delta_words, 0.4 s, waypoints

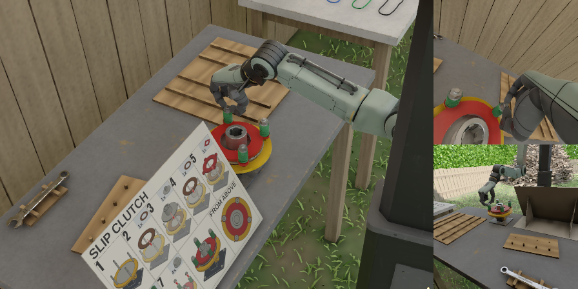R -34 1009 1190, -5 100 5, -63 -7 78, 3, tips 18 40 128, 25 70 131, 8 54 75, -13 52 67. Base. Camera 1149, -4 69 72, 100 6 0

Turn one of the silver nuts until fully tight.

R left 2 near 2 ccw 7 tipright 1 open 2t500499500i500501500m500499501r500500500 B500500500
